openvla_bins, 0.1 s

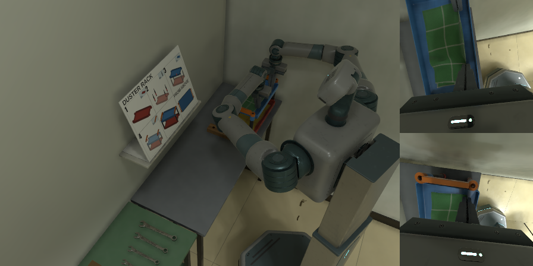R 401 -261 2087, 1 69 72, 87 35 -35, 2. L 310 -149 1976, 13 51 85, 87 35 -35, 2. Base. Camera 1474, -1 -69 -72

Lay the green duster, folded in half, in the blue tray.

128 128 127 128 128 128 40 128 128 128 128 128 128 40 128 128 128
